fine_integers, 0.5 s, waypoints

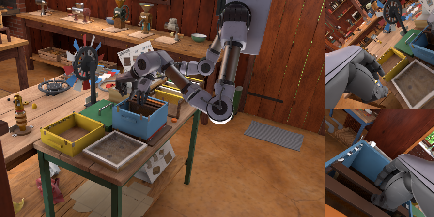R 469 -111 175, 3 9 -100, 23 97 10, 20, tips 15 29 124, 22 64 125, 5 64 125, -12 42 56, -28 40 51. L 431 299 407, 8 -5 -100, -87 48 -10, 23, tips 15 -28 124, 22 -66 125, 5 -66 125, -11 -40 66, -27 -38 59. Base. Camera 65 1432 962, 16 -88 -46, -97 -22 8
46899,-11126,17456,3657,30931,1482,1982,1502,2947,12418,2201,6445,12533,500,6412,12529,-1174,4245,5582,-2768,3983,5058,43134,29902,40665,-15705,26650,-1302,2274,1453,-2808,12425,2217,-6597,12486,500,-6568,12489,-1128,-3978,6582,-2711,-3787,5903,0,0,0

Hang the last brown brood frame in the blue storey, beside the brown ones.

45425,-18221,20990,3646,30937,1484,2035,1504,2799,12413,2184,6463,12532,500,6432,12527,-1154,4028,6509,-2731,3743,5858,43149,29931,40686,-15571,26668,-1386,2309,1449,-2817,12424,2187,-6603,12483,500,-6573,12486,-1156,-4054,6522,-2722,-3811,5877,1,-47,-3
